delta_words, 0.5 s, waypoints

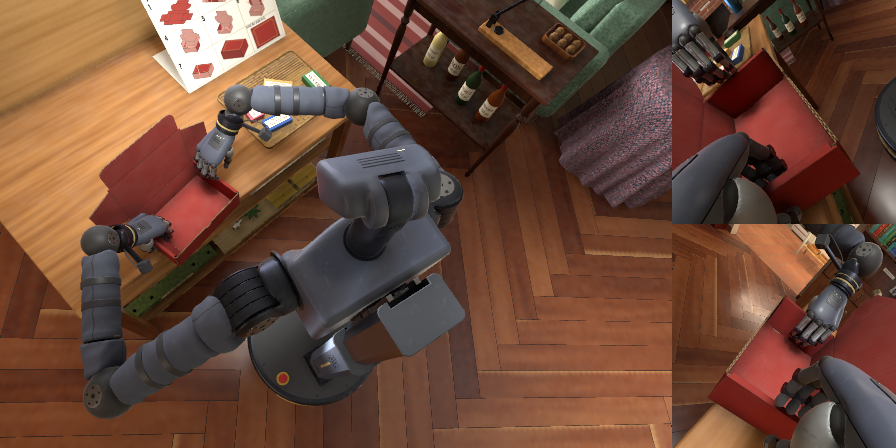R -158 1043 569, -2 100 -1, -59 -2 -81, 30, tips 15 24 125, 21 69 125, 4 69 125, -13 69 121, -28 72 109. L -305 1106 366, -4 100 -4, -57 -5 -82, 24, tips 15 -29 123, 21 -68 125, 4 -69 124, -12 -74 122, -28 -69 109. Base. Camera 1917, 15 91 38, 99 -16 0

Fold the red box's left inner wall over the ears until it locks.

R down 15 away 1 tipaway 1 tipright 1 open 10t500500499i500500501m499519506r500500500l500500500 L left 4 down 2 near 2 tipnear 3 tipleft 2 close 16t502478494i500514497m500507499r500504499l500502500 B500500500
